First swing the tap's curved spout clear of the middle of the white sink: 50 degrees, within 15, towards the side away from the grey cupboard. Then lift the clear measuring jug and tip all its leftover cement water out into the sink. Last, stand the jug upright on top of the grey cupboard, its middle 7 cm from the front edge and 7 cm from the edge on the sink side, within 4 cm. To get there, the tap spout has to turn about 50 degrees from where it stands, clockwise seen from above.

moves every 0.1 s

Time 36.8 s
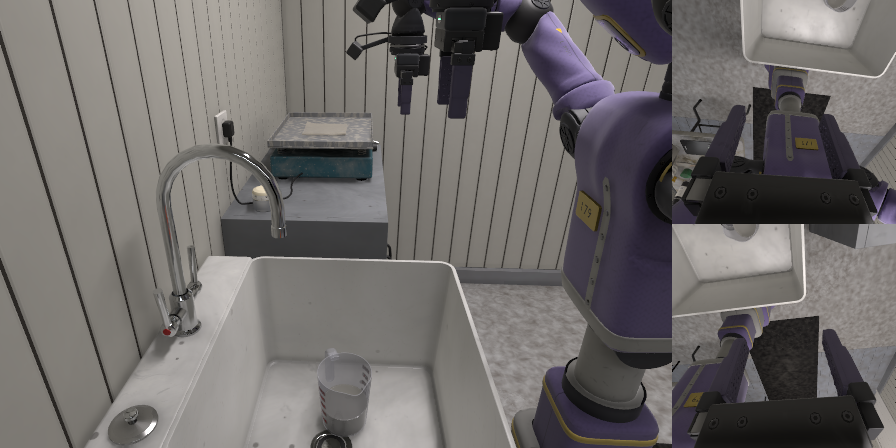C526 R532547465500600500505500600068e588507469 L533529375500600500505500600068e570499336

R502499499 L502500498
R502501499 L501501499
R501504498e496506500 L501504499e492510499
R501508498e495511500 L501509498e488519497
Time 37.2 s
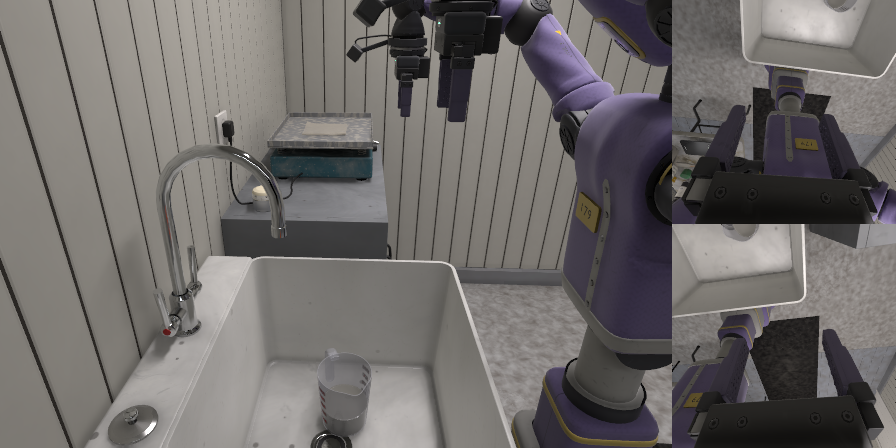C526 R532549465500600500505500600068e588508469 L533531375500600500505500600068e569501336

R501512499e496516500 L501513498e488523498
R501516499e496519501 L501516499e488526499
R502520499e496521501 L502520499e488528498
R502523498e496523502 L502524498e489529497
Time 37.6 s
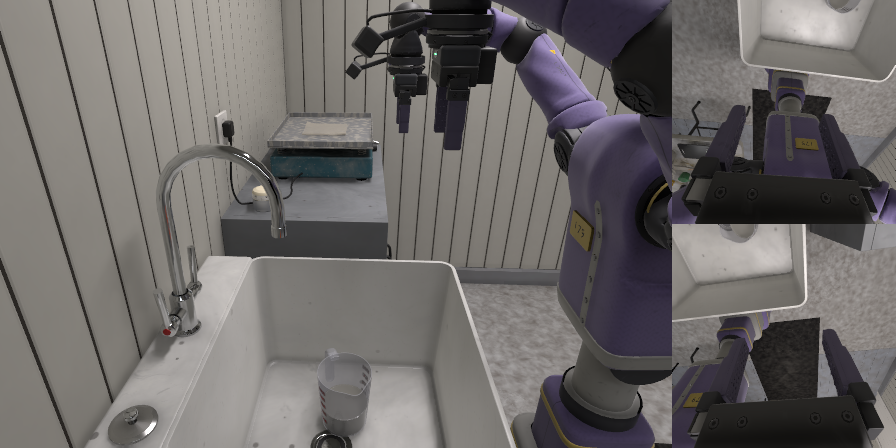C526 R532557465500600500505500600068e588516470 L533539375500600500505500600068e565512334

R502524498e496523502 L502524498e489529498
R501522499e496522501 L501522499e490528499
R501520499e495521500 L501521499e491526500
R502519499e496521500 L502520499e492525501
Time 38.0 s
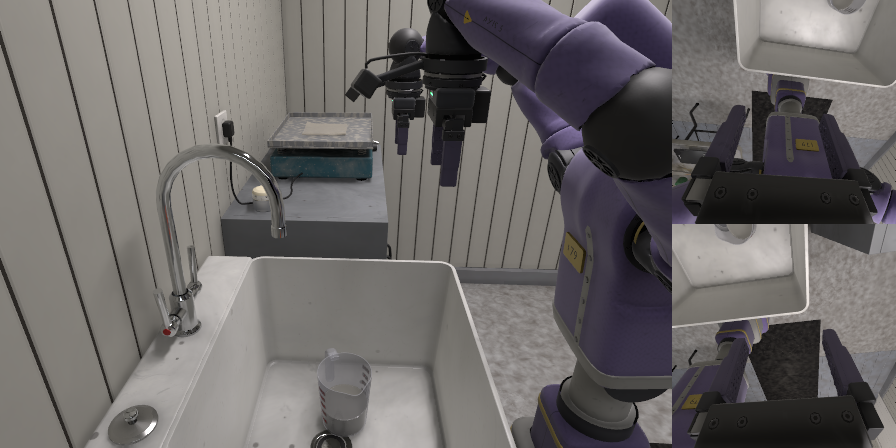C526 R532568465500600500505500600068e588526472 L532550375500600500505500600068e561524332

R502519498e496522500 L502520498e493525501
R502520498e495523500 L501521498e493526501
R501521499e495522500 L501521499e492526501
R501519499e495521500 L501520499e493525501
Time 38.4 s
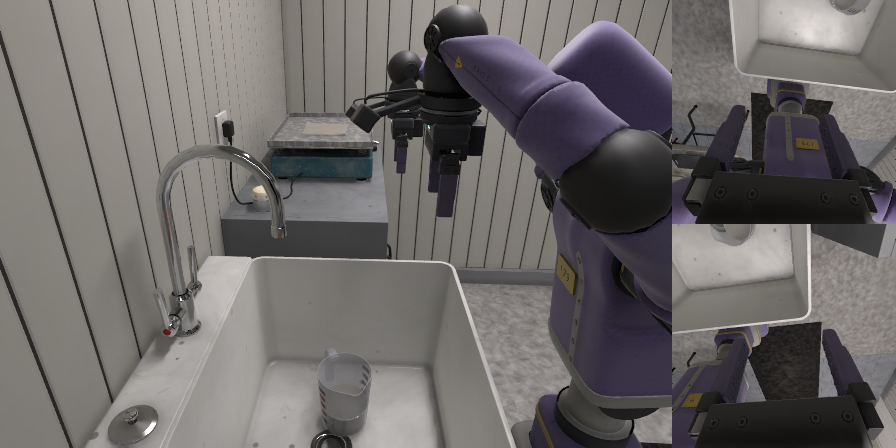C526 R532577465500600500505500600068e588536472 L532559375500600500505500600068e559535332

R502519499e495521500 L501520498e493525501
R502520499e495522500 L502520498e494524501
R502520499e495522500 L502520499e494524501
R502521499e495522501 L501521499e494523501
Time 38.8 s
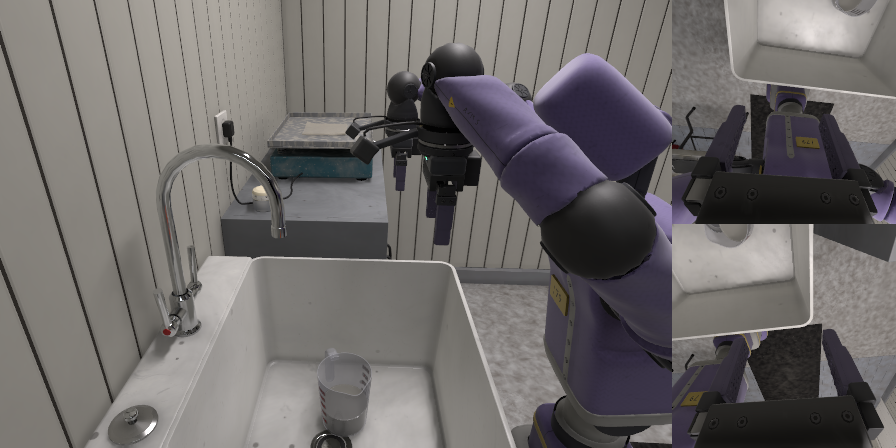C526 R532586465500600500505500600068e587546473 L532568375500600500505500600068e557545331

R501520499e495521500 L501520499e495522501
R501519498e495521500 L502520499e496521501
R502520498e495522500 L502521499e496522500
R502520499e495522500 L501520499e496522501
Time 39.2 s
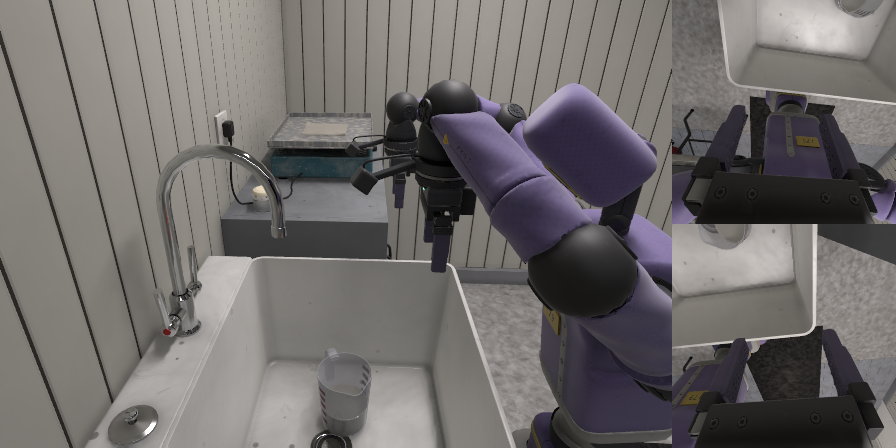C526 R532596465500600500505500600068e587556474 L532578375500600500505500600068e555555331

R501520499e495522500 L501520499e496522501
R501521499e495522501 L502521499e495522500
R502519499e495521501 L502520498e495521500
R502518499e495521500 L501519498e496521500
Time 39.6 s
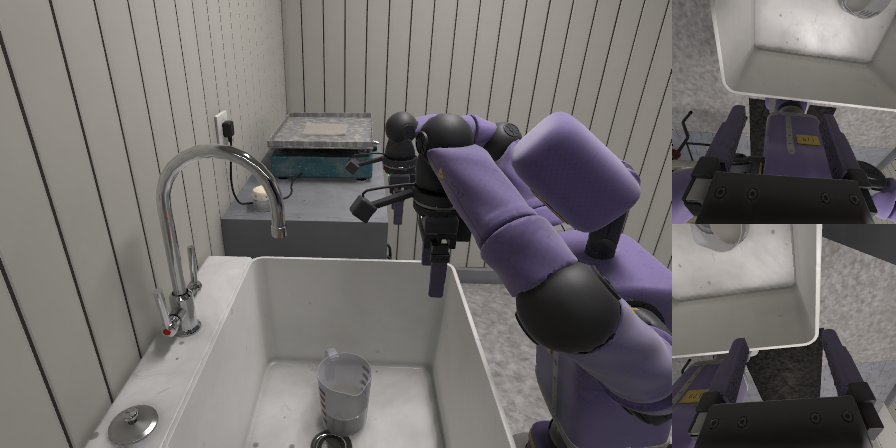C526 R532605465500600500505500600068e587566475 L532587375500600500505500600068e554564330

R502519498e495522500 L501519499e495522501
R502520499e495522501 L502520499e495522501
R501520499e496521501 L502520499e495521500
R502518499e496520500 L502518499e496520500
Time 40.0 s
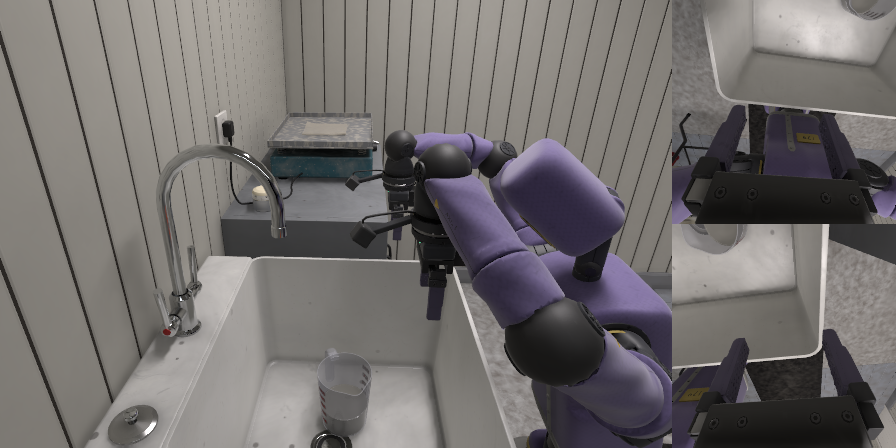C526 R532614465500600500505500600068e587576476 L533596375500600500505500600068e553573329

R502514499e496519499 L502514499e497519502
R502509499e495515498 L502510498e497515503
R502504499e496507498 L502506499e497509502
L502502499
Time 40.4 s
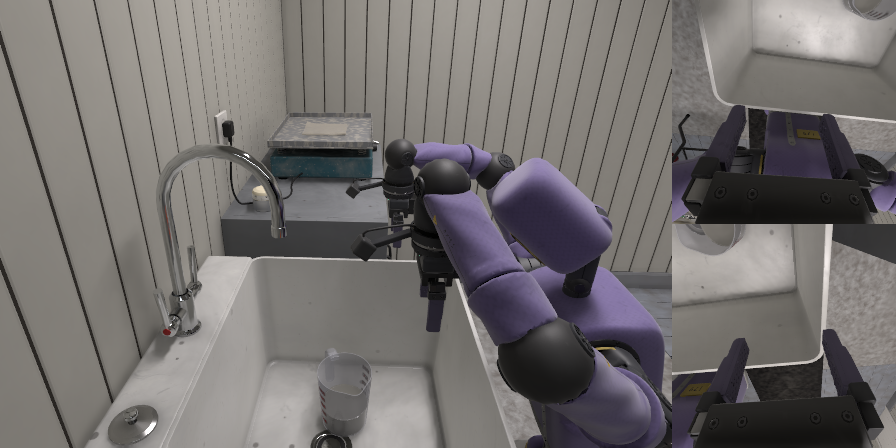C526 R532617465500600500505500600068e587582476 L533599375500600500505500600068e552579330

hold
L501500499
hold
hold
L496499503501500503500
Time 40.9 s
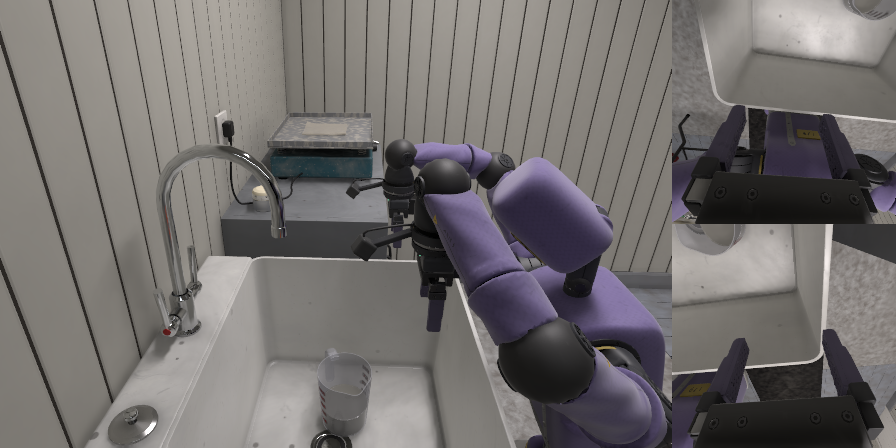C526 R532617465500600500505500600068e587582476 L533599375500600500505500600068e552579330

L491498508501501507500e502495507
L485496513501502512500e504491511
L480494517501502516500e502493514
L477493520502503517500
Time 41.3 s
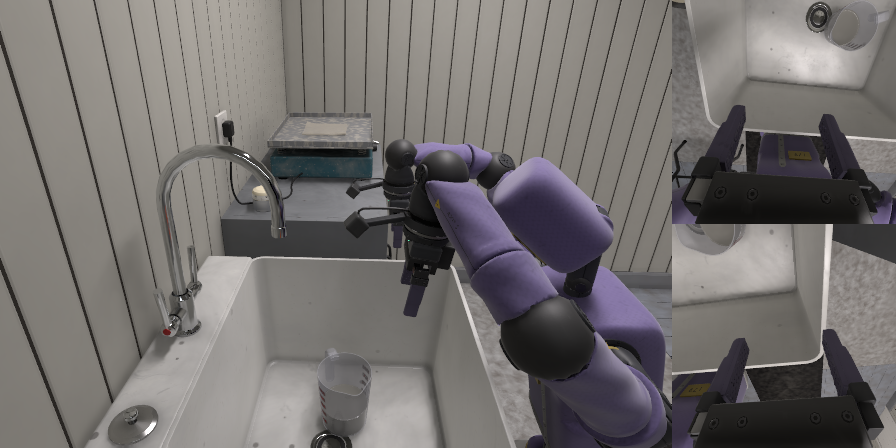C526 R532617465500600500505500600068e587582476 L525597382481598501508500600068e554576334

L476493521502503518500
L476493521502503519500
L477492521503503518500
L477492521503503518500
